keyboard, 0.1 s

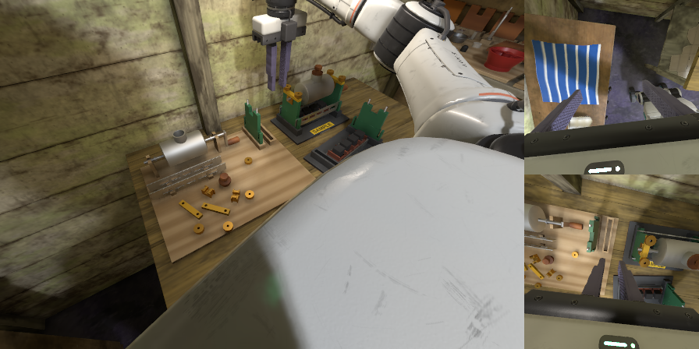R 43 311 602, 1 100 0, 84 0 55, 28. L -561 233 -87, 0 100 0, 69 0 72, 128. Base. Head -46 50. Camera 528, 0 77 64, 100 0 0

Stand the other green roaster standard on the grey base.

R> a19 f8
